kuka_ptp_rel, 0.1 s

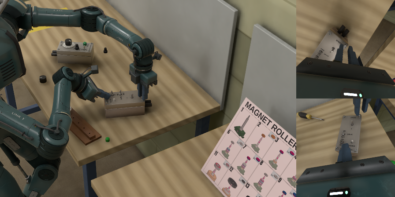R joints 67 17 -88 118 -157 77 70, 432 80 82, 64 40 -66, 53 -85 0, 0. L joints 85 15 -82 63 -98 93 90, 570 83 95, 0 0 -100, 67 -74 0, 15. Torso joints 397. Base. Camera 687 -1362 1247, -5 78 -63, 100 8 2

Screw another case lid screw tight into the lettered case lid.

R: GRIP(0.5)
L: PTP_REL {A1 -0.11, A2 -0.09, A3 -0.06, A4 -0.14, A5 -0.07, A6 -0.13, A7 -0.05}
